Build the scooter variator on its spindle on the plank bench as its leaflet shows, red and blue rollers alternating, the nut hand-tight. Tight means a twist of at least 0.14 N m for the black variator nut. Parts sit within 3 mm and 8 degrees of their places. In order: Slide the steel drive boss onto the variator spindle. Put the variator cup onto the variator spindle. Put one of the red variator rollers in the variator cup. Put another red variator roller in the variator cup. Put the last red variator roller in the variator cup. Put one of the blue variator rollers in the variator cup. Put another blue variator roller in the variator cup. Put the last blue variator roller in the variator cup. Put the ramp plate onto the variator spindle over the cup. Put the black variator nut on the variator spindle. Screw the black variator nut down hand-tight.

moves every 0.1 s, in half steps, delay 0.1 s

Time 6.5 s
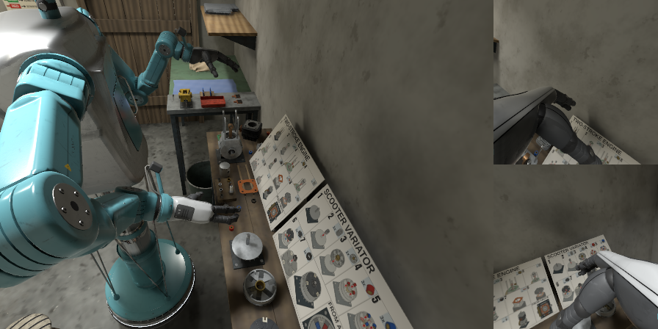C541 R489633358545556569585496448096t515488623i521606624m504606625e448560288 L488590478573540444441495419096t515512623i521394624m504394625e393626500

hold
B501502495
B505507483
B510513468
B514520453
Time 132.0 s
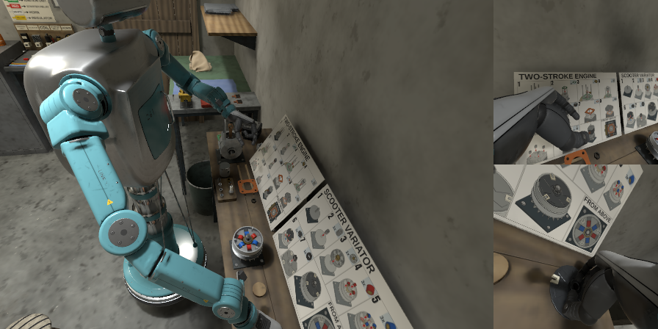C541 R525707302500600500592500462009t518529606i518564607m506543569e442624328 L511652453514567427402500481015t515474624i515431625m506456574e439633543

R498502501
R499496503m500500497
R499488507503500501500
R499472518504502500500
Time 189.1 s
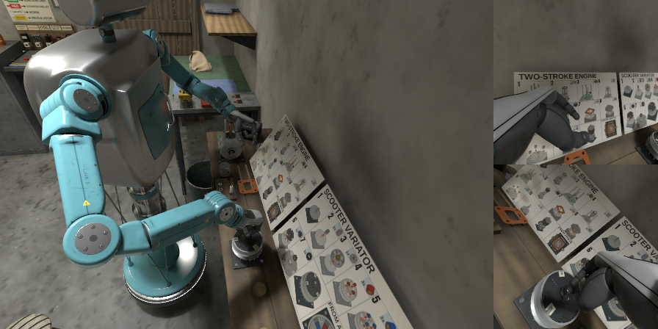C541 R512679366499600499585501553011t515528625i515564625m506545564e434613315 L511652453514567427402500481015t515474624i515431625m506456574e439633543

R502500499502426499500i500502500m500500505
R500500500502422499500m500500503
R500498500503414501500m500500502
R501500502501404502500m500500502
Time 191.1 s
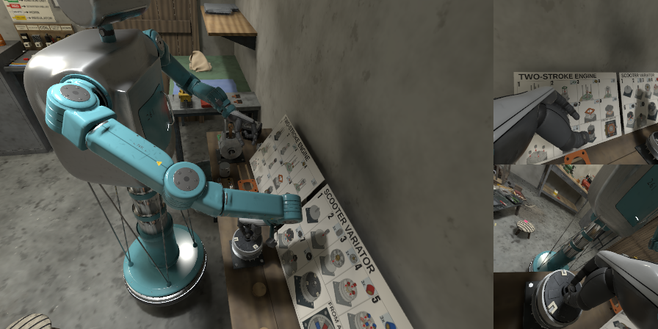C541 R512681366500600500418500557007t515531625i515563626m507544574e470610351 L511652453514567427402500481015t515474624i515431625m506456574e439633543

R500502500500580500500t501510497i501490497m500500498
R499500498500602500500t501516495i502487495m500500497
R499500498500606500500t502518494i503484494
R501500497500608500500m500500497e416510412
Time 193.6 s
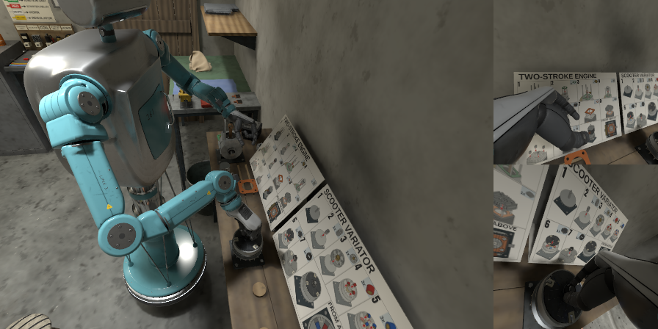C541 R512681366500600500583500444007t515532625i516562626m507545563e435633333 L511652453514567427402500481015t515474624i515431625m506456574e439633543

R502492499500434500500i500501500
R499494498500402500500t500499499i500503499
R497496499500390500500t500498499i500503500e483426427
R498496501503392501500t500497499i500503500
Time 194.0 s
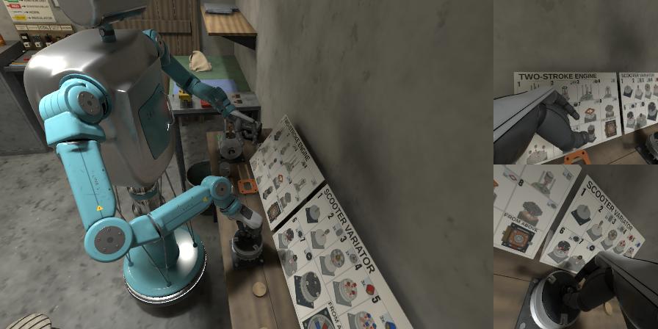C541 R512680366500600499600500501010t515529624i516564625m507544563e431623321 L511652453514567427402500481015t515474624i515431625m506456574e439633543

R500496500503402501500t500497500m500500502
R499496498502412499500m500499506
R499498498502420499500m500499507
R501500497503422501500t500501500m499499507
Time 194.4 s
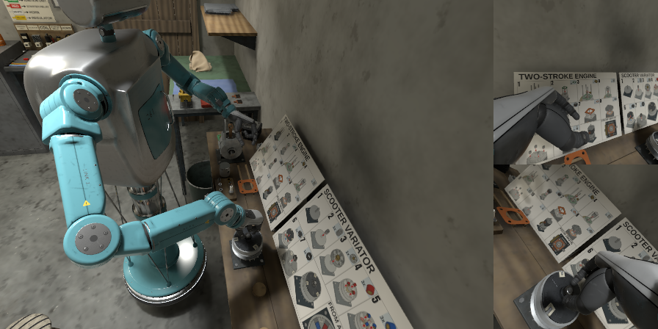C541 R512679366500600499579501561013t515526624i516566626m507543568e434613316 L511652453514567427402500481015t515474624i515431625m506456574e439633543

R502500499503420501500t500501500i499500500m499500502
R501500502502412499500m500500502
R501498502502402499500m500500502
R501500502500394500500
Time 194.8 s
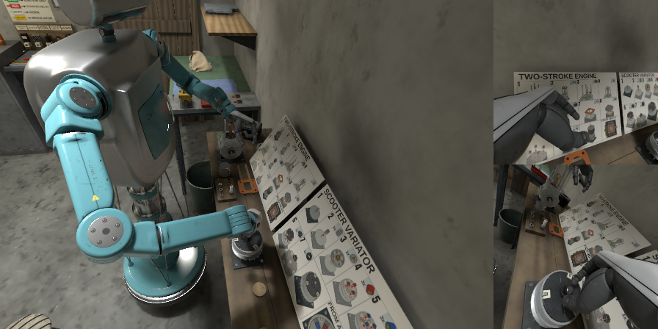C541 R512679366500600500538500593012t515527624i515566626m506542571e443613321 L511652453514567427402500481015t515474624i515431625m506456574e439633543

R501502502500390500500m500500502
R501502502500388500500m500501502
R500504500498388501500
R500504500498388501500
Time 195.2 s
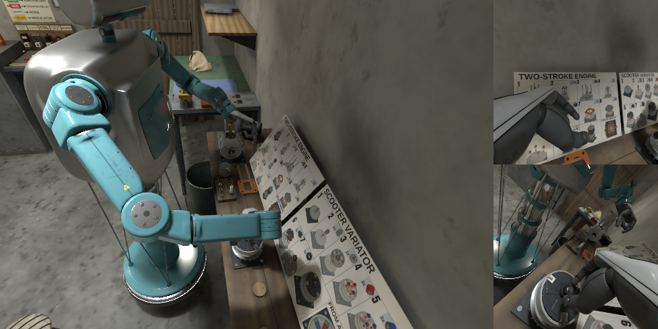C541 R513680366500600501452499588012t515527624i515566626m507543573e461613338 L511652453514567427402500481015t515474624i515431625m506456574e439633543

R498504501497388499500
R500504500496408500500
R499508498496450500500
R499510498496484502500
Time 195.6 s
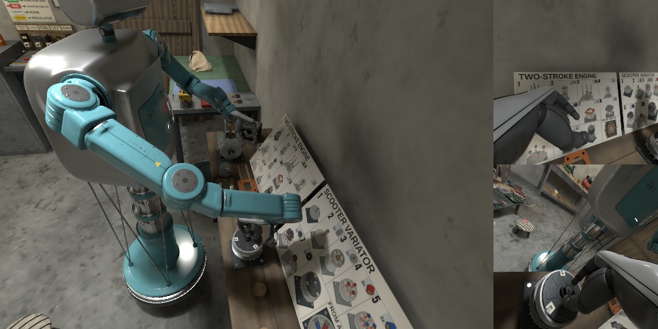C541 R513680367500600501411500545012t515527624i515566626m507543574e471610354 L511652453514567427402500481015t515474624i515431625m506456574e439633543

hold
hold
hold
Rt500502500i500497500
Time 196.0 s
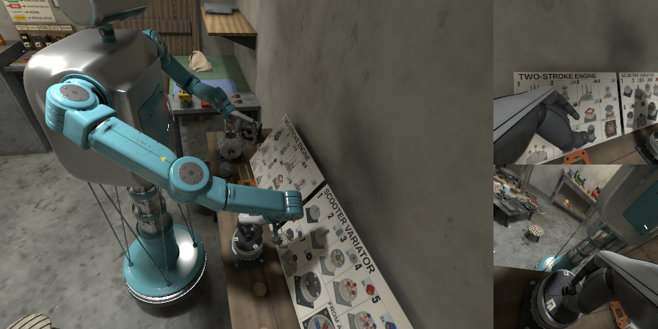C541 R512681366499600500410499544012t515527624i515566626m507543574e472610355 L511652453514567427402500481015t515474624i515431625m506456574e439633543

Rt500505500i501494500
Rt500505500
Rt500505500i501494500
Rt500503499i500495499
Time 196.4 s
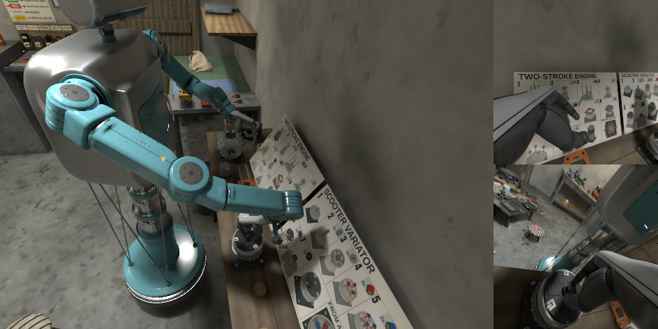C541 R512681366499600500410500544007t515531625i516562626m506543574e472610355 L511652453514567427402500481015t515474624i515431625m506456574e439633543

Rt501515495i502484494m500500498
Rt503525490i505474488m500500497
Rt504530487i506470485m500500497
Rm500500497
Rm500500497
Rm500500497
Rm500500497
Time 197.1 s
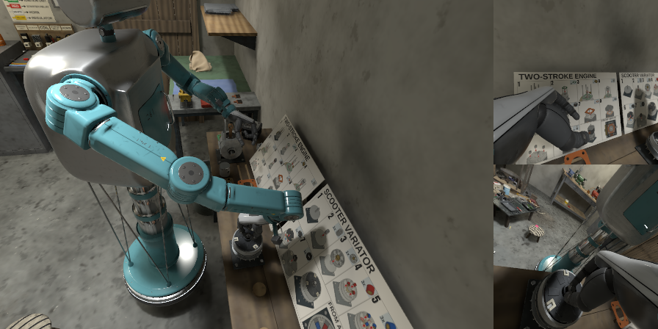C541 R512681366499600500410500544004t515533624i516560625m507544568e472610355 L511652453514567427402500481015t515474624i515431625m506456574e439633543

hold
Rm500500497
R502500499500512500500
R502500499500538500500m500500497
R499500498499560498500e471508436
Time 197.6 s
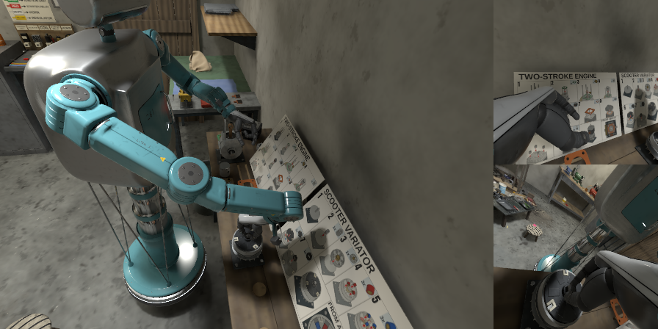C541 R512681366499600500416499554004t515533624i516560625m507544565e471610353 L511652453514567427402500481015t515474624i515431625m506456574e439633543

R499500498499568498500
R499500498500570500500m500501499
R502498499502570499500
R502500499502570499500
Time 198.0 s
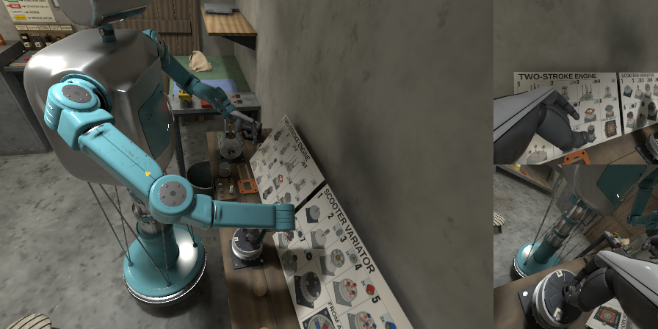C541 R512681366500600499451500587004t515533624i516560625m507544563e462613339 L511652453514567427402500481015t515474624i515431625m506456574e439633543

R501500497502570499500
R501498497500570500500
R501498497500570500500e443502446
R501498497502570499500
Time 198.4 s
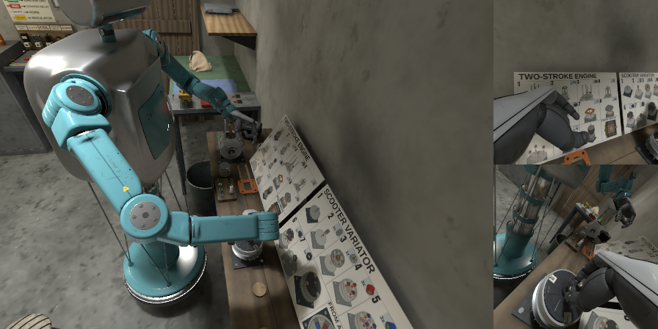C541 R512682366499600500505500600004t515533624i516560625m507545563e451615328 L511652453514567427402500481015t515474624i515431625m506456574e439633543

R499498498502570499500
R501500497499570498500
R501500497499570498500
R501500497499568498500
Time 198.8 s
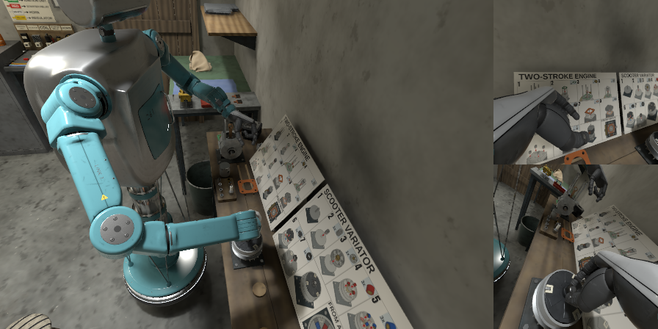C541 R512682367499600500551501586004t512533624i516560625m507545563e440614320 L511652453514567427402500481015t515474624i515431625m506456574e439633543

R503500497500562500500
R503500497500558500500t509529488i505471486
R502500495499556498500
R502498495499546498500t512529487e484498492
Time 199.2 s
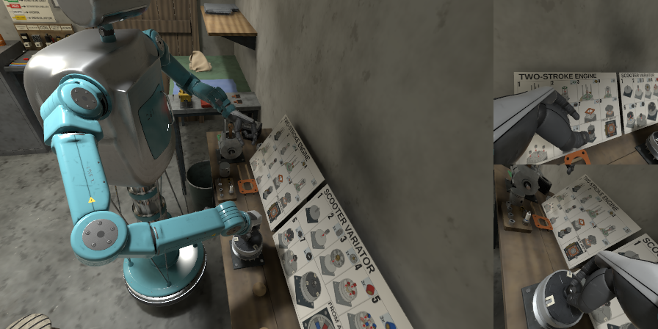C541 R512682367499600500578501562004t509533623i517560625m507545563e435614316 L511652453514567427402500481015t515474624i515431625m506456574e439633543

R502498495499526498500
R502498495499510498500t515529488
hold
Rt516530488
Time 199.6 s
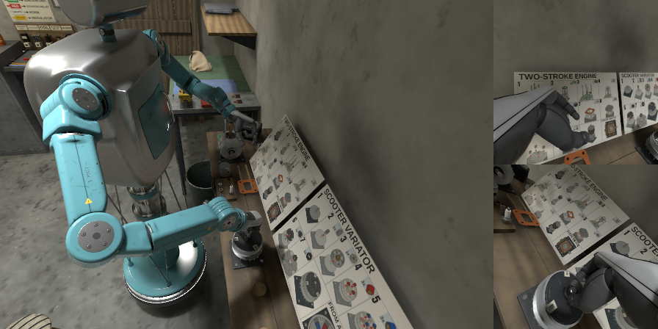C541 R512682367500600501584500553004t508533623i517559625m507545563e434614316 L511652453514567427402500481015t515474624i515431625m506456574e439633543

Rt513524491i503477490
Rt506510498i501491497
Rt499500500i499500500
Rt499499500i498501500
R502500495t499498500i499502500
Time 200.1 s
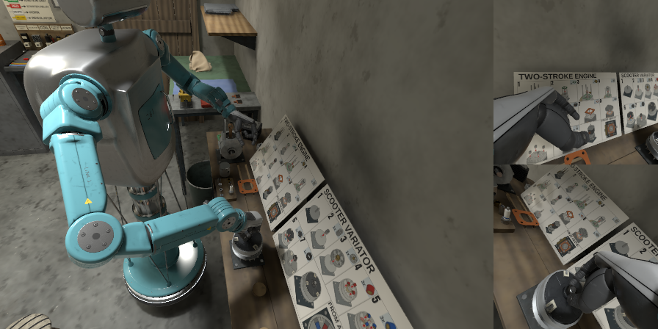C541 R512681367500600501585500553006t508532624i517561626m507545563e434613316 L511652453514567427402500481015t515474624i515431625m506456574e439633543

Rt500498499
Rt501494499i499504499m500500501
Rt504490500i499510499m500499505
Rt506486501i499518499m500500506
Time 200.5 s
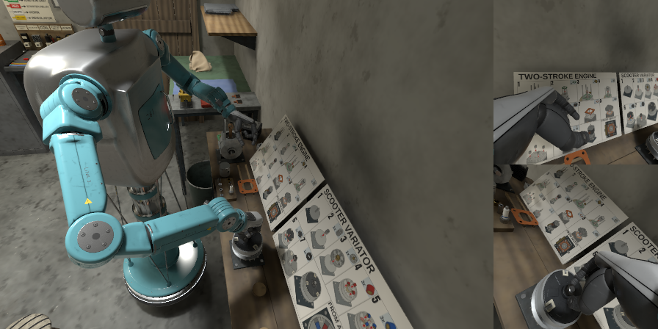C541 R513681366500600500585500553012t508528623i516565625m507545564e434613316 L511652453514567427402500481015t515474624i515431625m506456574e439633543

Rt506488501i499514500m500500506
Rt504492501i499507500m499500506
Rm499499505
hold
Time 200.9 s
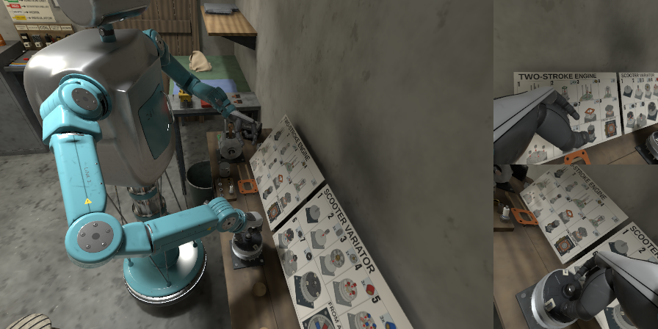C541 R512681366500600500585500553032t514515624i515580625m506544572e434613316 L511652453514567427402500481015t515474624i515431625m506456574e439633543

Rm500500502
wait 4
R500498500
R500494500
R500488500
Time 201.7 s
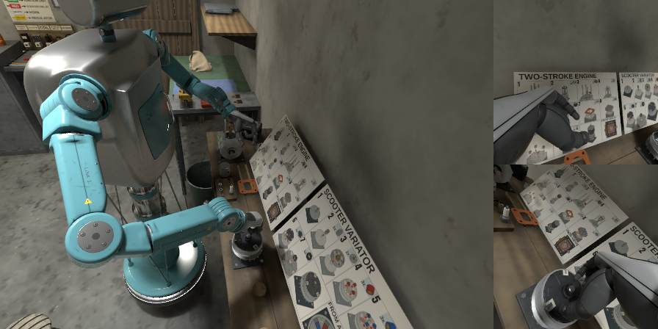C541 R512681366500600500585500553032t514514624i515579625m506544574e434613316 L511652453514567427402500481015t515474624i515431625m506456574e439633543

R498478496
R496466491
R493456477
R487446464
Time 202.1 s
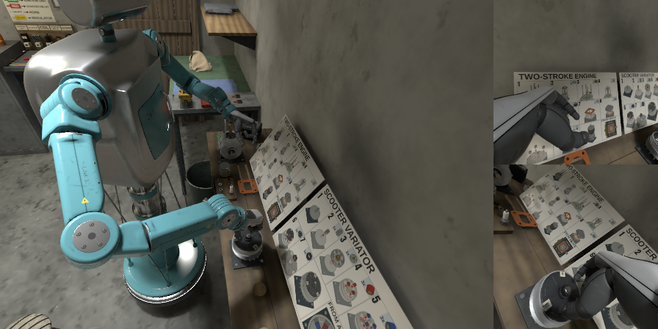C541 R512676365500600500585500553032t514514624i515579625m506544574e432610313 L511652453514567427402500481015t515474624i515431625m506456574e439633543

R483442453
R481444449
R485456459
R490468472
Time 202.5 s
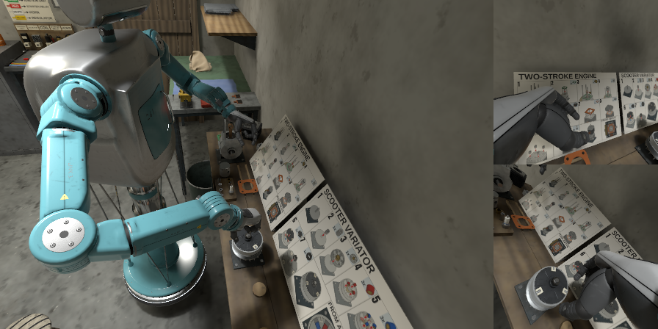C541 R508663354500600500585500553032t515514624i515579625m506544574e426601308 L511652453514567427402500481015t515474624i515431625m506456574e439633543

R495484487
R498494494
hold
hold
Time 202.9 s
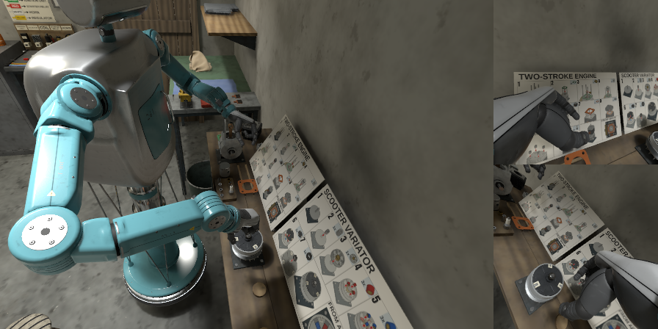C541 R507661353500600500585500553032t515514624i515579625m506544574e425599307 L511652453514567427402500481015t515474624i515431625m506456574e439633543

hold
hold
hold
hold
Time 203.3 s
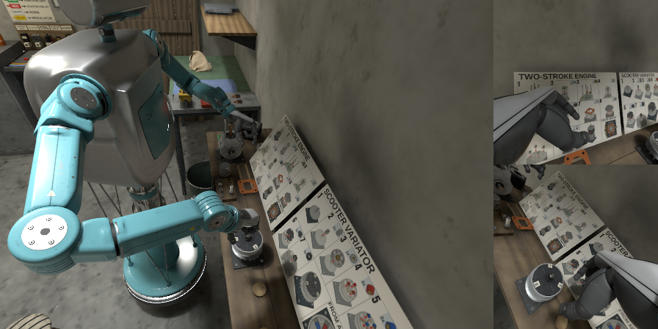C541 R507661353500600500585500553032t515514624i515579625m506544574e425599307 L511652453514567427402500481015t515474624i515431625m506456574e439633543

hold
hold
hold
hold
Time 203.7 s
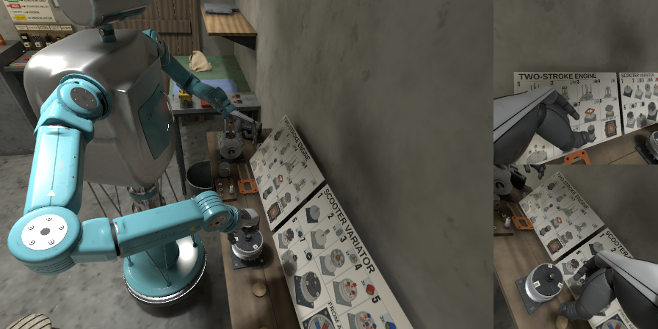C541 R507661353500600500585500553032t515514624i515579625m506544574e425599307 L511652453514567427402500481015t515474624i515431625m506456574e439633543

done
